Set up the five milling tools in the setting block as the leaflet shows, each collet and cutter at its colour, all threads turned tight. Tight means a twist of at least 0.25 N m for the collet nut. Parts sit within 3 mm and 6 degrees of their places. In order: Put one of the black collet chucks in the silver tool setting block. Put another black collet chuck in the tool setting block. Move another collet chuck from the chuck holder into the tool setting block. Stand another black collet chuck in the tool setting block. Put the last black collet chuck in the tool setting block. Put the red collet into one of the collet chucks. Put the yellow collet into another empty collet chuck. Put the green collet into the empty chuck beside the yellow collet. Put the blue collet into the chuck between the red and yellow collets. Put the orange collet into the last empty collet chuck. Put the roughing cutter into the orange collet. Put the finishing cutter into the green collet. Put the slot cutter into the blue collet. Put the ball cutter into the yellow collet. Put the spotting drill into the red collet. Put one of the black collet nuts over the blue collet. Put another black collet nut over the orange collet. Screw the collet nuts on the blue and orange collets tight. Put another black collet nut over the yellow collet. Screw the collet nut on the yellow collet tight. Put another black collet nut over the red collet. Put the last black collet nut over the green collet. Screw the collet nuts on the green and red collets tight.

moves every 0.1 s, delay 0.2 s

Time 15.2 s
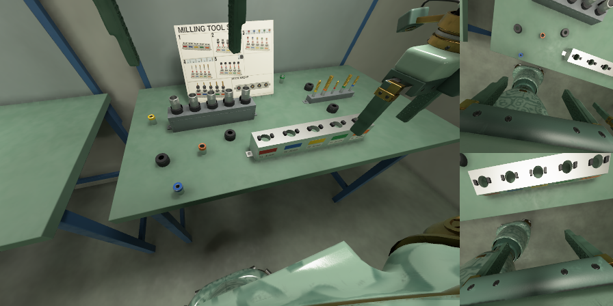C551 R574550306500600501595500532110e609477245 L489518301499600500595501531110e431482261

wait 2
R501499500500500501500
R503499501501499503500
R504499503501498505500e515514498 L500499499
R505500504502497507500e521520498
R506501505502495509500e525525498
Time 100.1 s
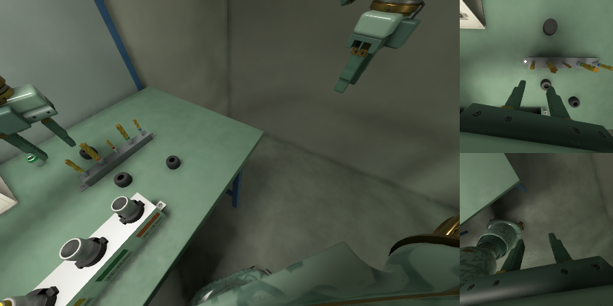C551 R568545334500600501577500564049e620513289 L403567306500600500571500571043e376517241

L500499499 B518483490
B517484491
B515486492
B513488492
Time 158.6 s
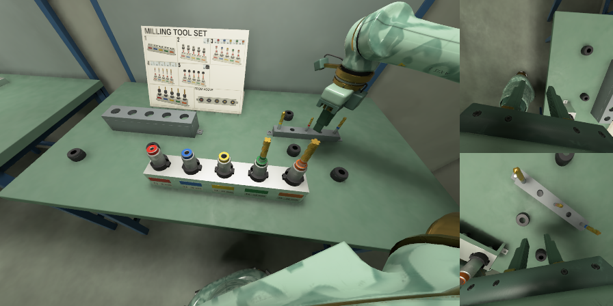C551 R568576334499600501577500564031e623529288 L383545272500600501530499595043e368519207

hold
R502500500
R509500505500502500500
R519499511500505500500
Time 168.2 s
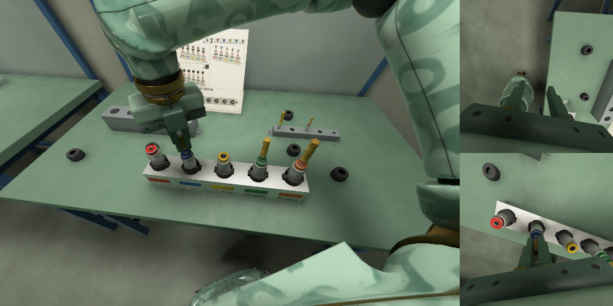C551 R475565306500600501590500544009e546499312 L383545272500600501530499595043e368519206

hold
hold
R501499499
hold
hold
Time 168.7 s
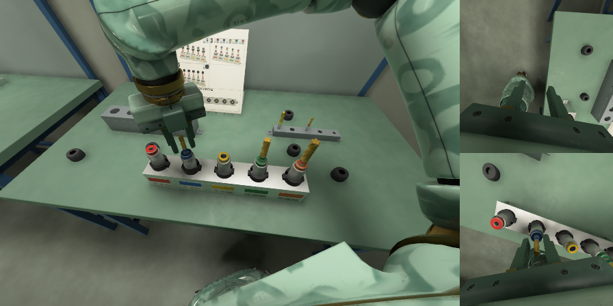C551 R475565306500600501590500544027e546499312 L383545272500600501530499595043e368519206

hold
R500490500
R500478500
R501464500
R505456503
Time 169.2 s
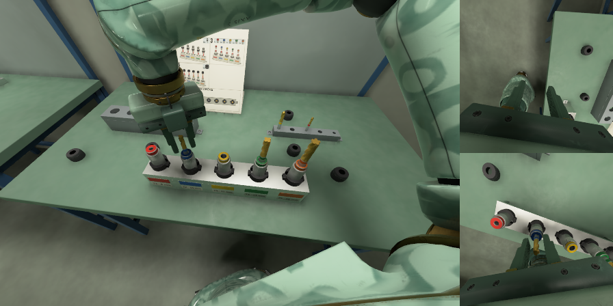C551 R475563306500600501590500544027e547497311 L383545272500600501530499595043e368519206

R516461511
R529474520499500500506
R537494527
R540510528500500499500
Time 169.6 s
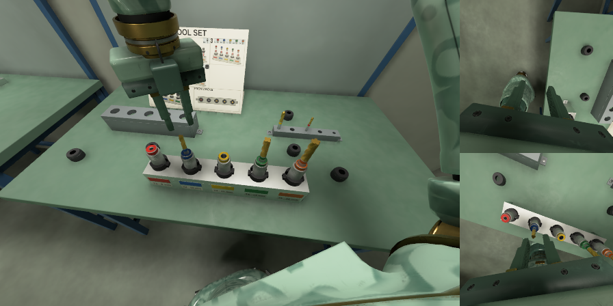C551 R479547309499600501590500544029e554491308 L383545272500600501530499595043e368519207

R541518528
R541518528
R541519529
R541519529
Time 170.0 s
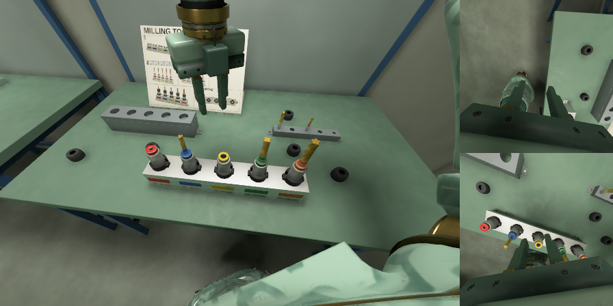C551 R496551321499600501590500544033e570498312 L383545272500600501530499595043e368519206

R541519528
R540518528
R540518528
R540518528
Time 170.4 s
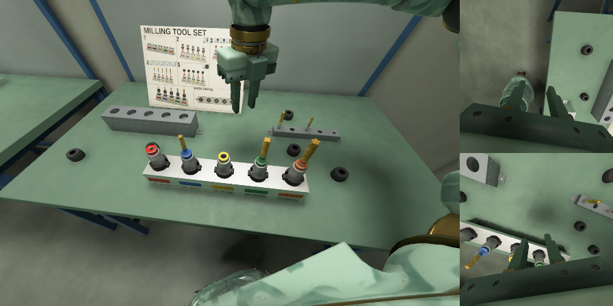C551 R514559334500600500590500544033e585507312 L383545272500600501530499595043e368519206

R541518529
R541518529
R540519528
R538517526
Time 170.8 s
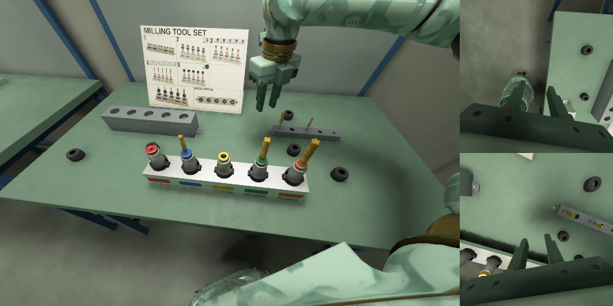C551 R531567346500600500590500544033e595515311 L383545272500600501530499595043e368519206

R530513521
R521509515
R511505508
hold
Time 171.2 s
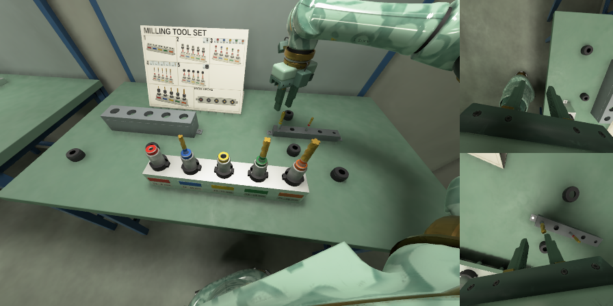C551 R545573356500600500590500544033e601521309 L383545272500600501530499595043e368519206

hold
hold
hold
hold
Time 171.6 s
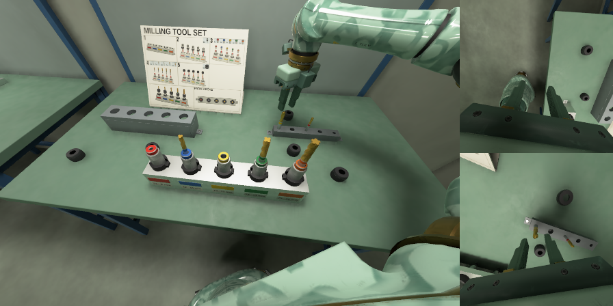C551 R547574358500600501590500544033e601522309 L383545272500600501530499595043e368519206

R500499499
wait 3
R500507499
R499515499
R499523499
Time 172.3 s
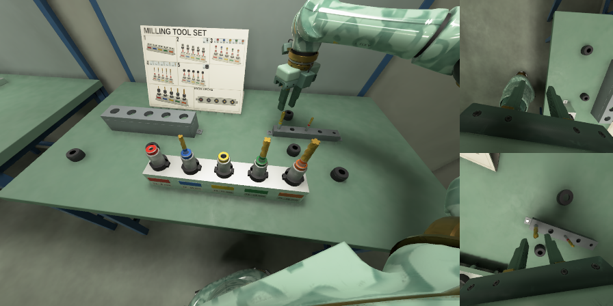C551 R547575357500600501590500544033e601522309 L383545272500600501530499595043e368519206

R500525499
R500524499
R500519499
R500511499
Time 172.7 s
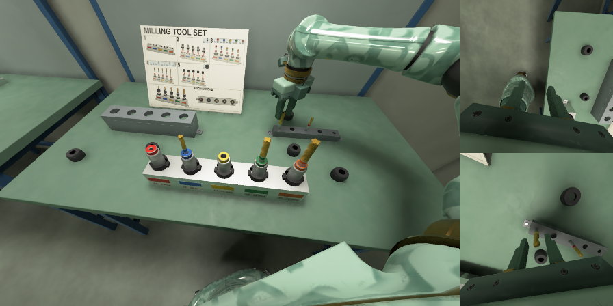C551 R547586357500600500590500544033e601527310 L383545272500600501530499595043e368519206

R501503499500500501500
hold
hold
hold
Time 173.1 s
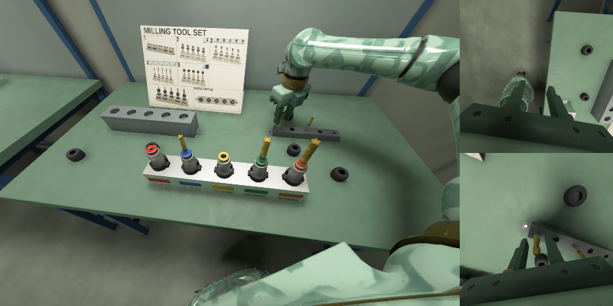C551 R547588357499600500590500544033e602528310 L383545272500600501530499595043e368519206

R500500500500500500467
hold
hold
hold
hold
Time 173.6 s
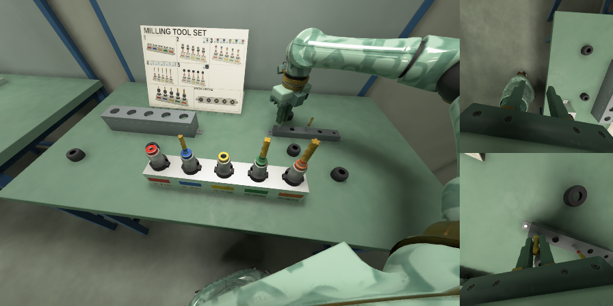C551 R547588357499600500590500544011e602528310 L383545272500600501530499595043e368519206

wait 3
R500488499
R499477498
R493466492
R485461483
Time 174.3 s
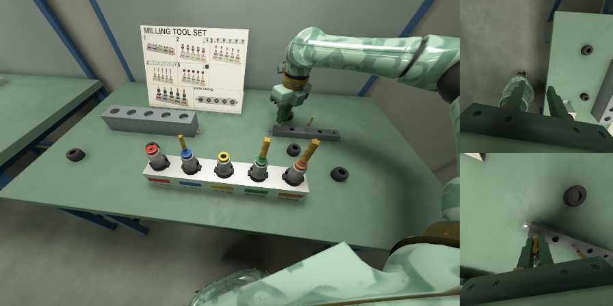C551 R547585357499600501590500544011e602526309 L383545272500600501530499595043e368519206

R476465473
R469473466
R465477462
R465478461
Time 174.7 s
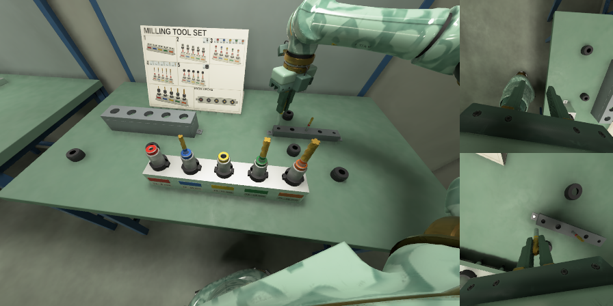C551 R539571349499600501590500544011e600518309 L383545272500600501530499595043e368519206

R465478461
R465478461
R465478461
R465478461
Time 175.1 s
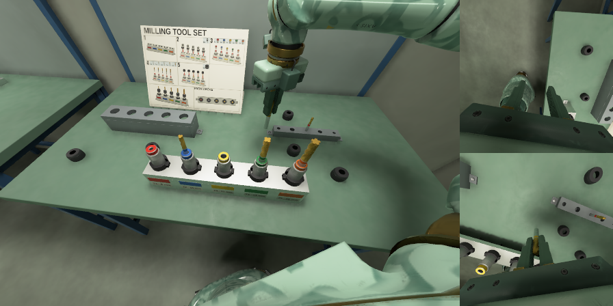C551 R524562333500600501590500544011e592509310 L383545272500600501530499595043e368519206

R465478460
R465478460
R465480461
R467484464
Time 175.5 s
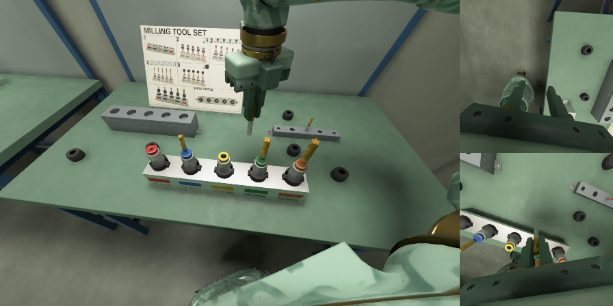C551 R510553317500600501590500544011e580498309 L383545272500600501530499595043e368519206

R476498473
R486511484
R495511494
R499504498500500500500
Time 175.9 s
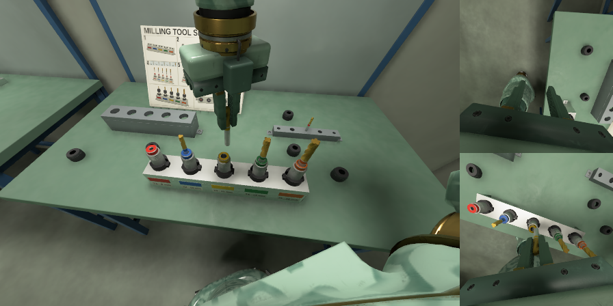C551 R498550304500600501590500544011e570493309 L383545272500600501530499595043e368519207

R500499499
hold
hold
hold
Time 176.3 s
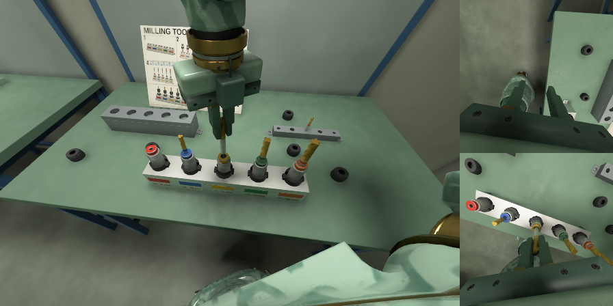C551 R497552303500600501590500544011e569493309 L383545272500600501530499595043e368519206

hold
R500504499
R500509500499500500500
R500511500
R501511500
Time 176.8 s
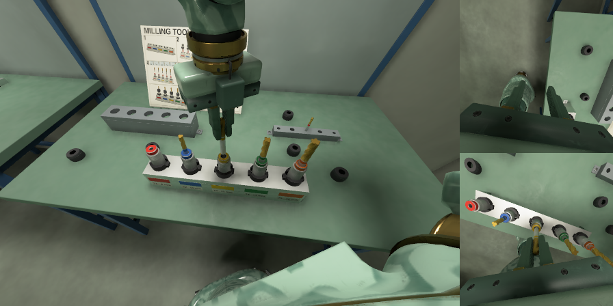C551 R497554303500600500590500544011e569494310 L383545272500600501530499595043e368519206

R501514499
R500518499
R500519499
R501517499
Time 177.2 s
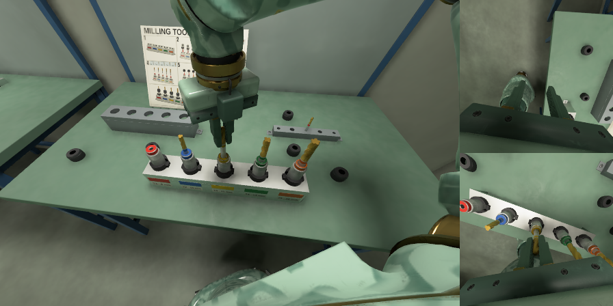C551 R497560303500600500590500544011e568497312 L383545272500600501530499595043e368519206

R501510499
R500503500
hold
hold
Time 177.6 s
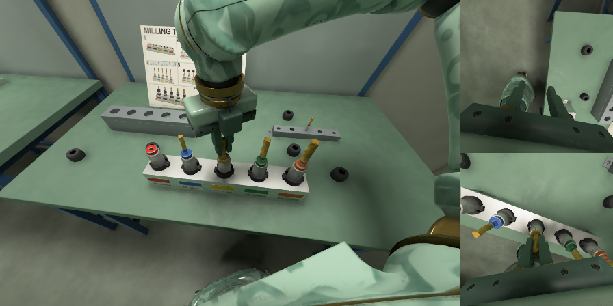C551 R497565303500600500590500544011e568500313 L383545272500600501530499595043e368519206

R500501500500500500518
hold
hold
hold
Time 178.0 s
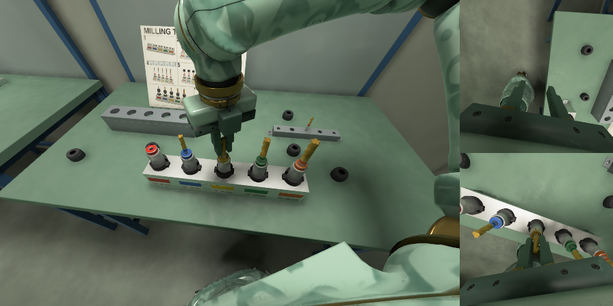C551 R497565303500600500590500544029e568500313 L383545272500600501530499595043e368519206

hold
hold
R500489499
R501477500
R502463501
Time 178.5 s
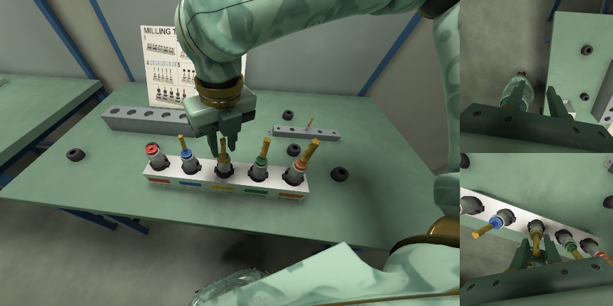C551 R497564303500600500590500544029e568499313 L383545272500600501530499595043e368519206

R505457503
R517468511
R531486521
R540504527
